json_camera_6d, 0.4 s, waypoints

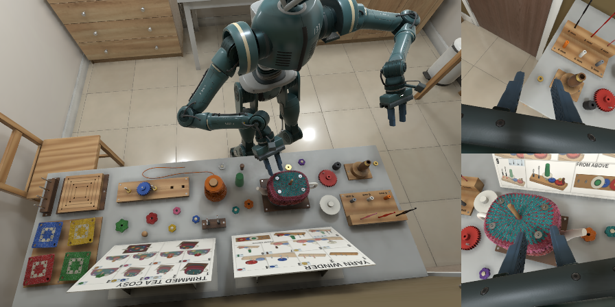R 174 64 927, 34 87 35, -88 42 -20, 34. L 673 -131 965, 30 89 34, -92 37 -16, 40. Base. Camera 1052, -2 -44 -90
{"right": {"position": [0.174, 0.064, 0.927], "rotation": [0.324, 0.245, -0.914, -0.884, 0.422, -0.201], "gripper": 0.034}, "left": {"position": [0.673, -0.131, 0.965], "rotation": [0.266, 0.268, -0.926, -0.915, 0.371, -0.155], "gripper": 0.040}, "base": [0.000, 0.000, 0.000]}

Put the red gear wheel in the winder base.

{"right": {"position": [0.173, 0.064, 0.927], "rotation": [0.323, 0.243, -0.914, -0.884, 0.423, -0.200], "gripper": 0.034}, "left": {"position": [0.673, -0.132, 0.965], "rotation": [0.266, 0.267, -0.926, -0.915, 0.372, -0.155], "gripper": 0.040}, "base": [0.013, 0.024, 0.042]}
